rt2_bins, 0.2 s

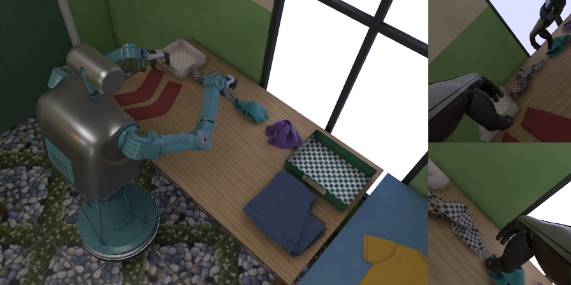R 715 -173 106, 19 1 -98, 98 4 19, 45, tips 15 17 124, 21 77 125, 4 77 125. L 553 129 182, 26 -4 -97, -95 17 -26, 45, tips 15 -17 124, 21 -77 125, 4 -77 125. Base. Camera -350 -991 1538, 44 37 -82, 67 -74 3

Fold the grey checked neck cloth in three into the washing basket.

0 143 128 112 128 134 124 135 128 128 128 128 128 128 128 128 128 128 128 128 128 128 128 137 128 128 128 128 128 128 128 128 128 128 128 128
